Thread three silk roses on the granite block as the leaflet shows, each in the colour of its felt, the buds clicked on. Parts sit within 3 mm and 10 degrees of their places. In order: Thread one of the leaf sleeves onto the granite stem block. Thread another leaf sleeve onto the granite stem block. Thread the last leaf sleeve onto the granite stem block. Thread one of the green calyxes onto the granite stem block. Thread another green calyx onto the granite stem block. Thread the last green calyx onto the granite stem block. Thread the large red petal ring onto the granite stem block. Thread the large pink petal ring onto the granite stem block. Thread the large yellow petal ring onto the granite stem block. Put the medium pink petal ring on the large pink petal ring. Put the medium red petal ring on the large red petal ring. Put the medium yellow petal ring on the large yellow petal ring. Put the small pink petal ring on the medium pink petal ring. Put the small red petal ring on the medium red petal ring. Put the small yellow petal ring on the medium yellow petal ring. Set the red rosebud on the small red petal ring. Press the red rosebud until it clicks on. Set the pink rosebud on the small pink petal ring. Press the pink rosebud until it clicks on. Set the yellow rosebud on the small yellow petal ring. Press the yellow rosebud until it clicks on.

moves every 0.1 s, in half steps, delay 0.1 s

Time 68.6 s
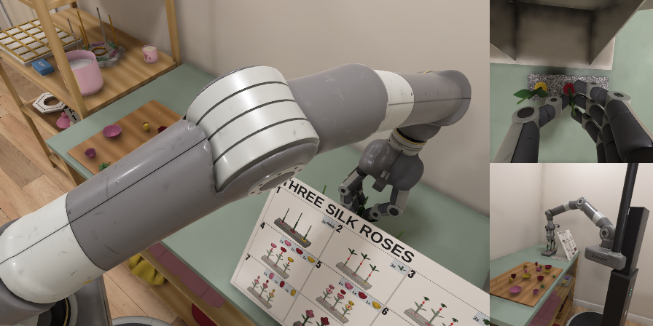C548 R568650357484598488422494562009t500484676i530512678m500516679r470511678e503554310

R500484500t500495500i500505500m500504500r500505500
R500470500t500490500i500511500m500509499r500512500
R500450500
R500432500
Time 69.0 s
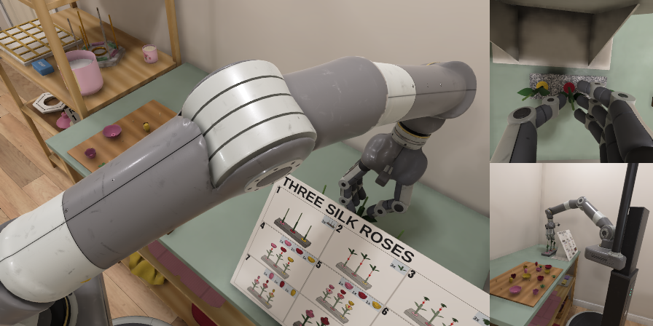C548 R568645357484598488422494562021t500477676i530520678m500521678r470519678e502553310

R500414500
R500412500r500502500
R499448504494500498500
R501488508490498494500e497500513
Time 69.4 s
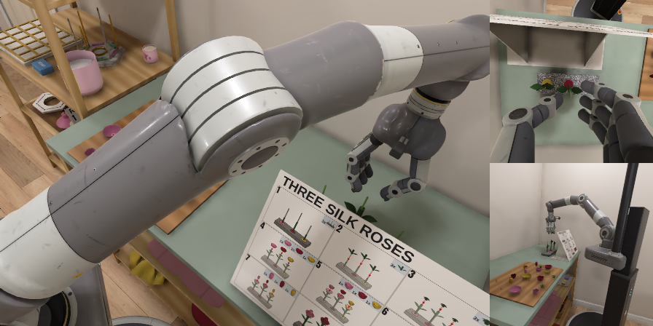C548 R569627357485598488422495562029t500473676i530525678m500525678r470525678e498548311

Re501502508
hold
hold
R500502500
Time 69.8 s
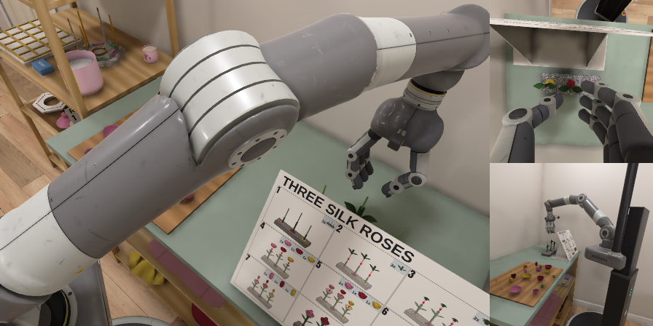C548 R569627358487598484421500562030t500473676i530525678m500525678r470526678e497548313

Rt500499500i500501501r500501501
Rt500490503i500515504m500509503r500515504
Rt500469507i500539506m500530506r500545504
Rt500449504i500571495m500550503r500578491
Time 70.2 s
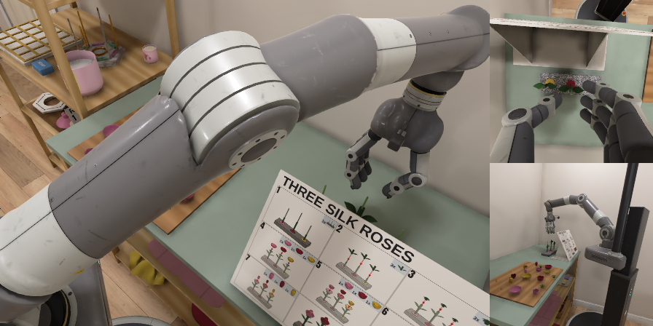C548 R569628358487598484421500562038t500468677i530533681m500530679r470533681e497548313

Rt500445497i500574483m500554497r500580477
Ri500552481m500538494
Rt500477493
Rt500490497i500516489r500511492
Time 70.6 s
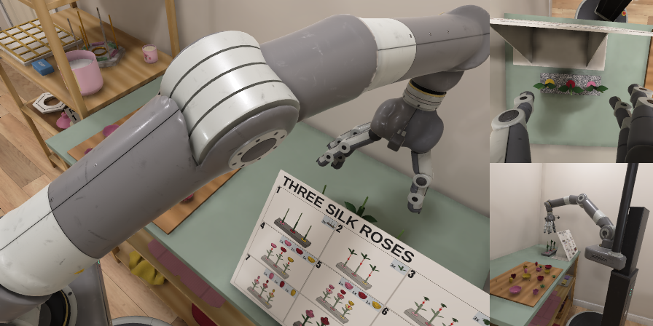C548 R569628358487598484421500562149t500414678i530610668m500587679r470617663e497548313

Ri500512490
R497500503t500502499m500496500
R488502514t500511500m500488500
R477504528m500488500
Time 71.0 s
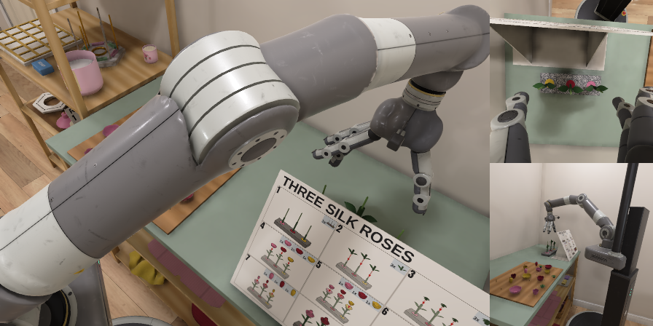C548 R568628358487598484421500562152t500410677i530620661m500587678r470625657e497548313

R464506543t500510499m500489499
R454506552501502498500t500508499m500489499
R444506558t500507499m500488500
R438508558501502498500t500507499m500487500
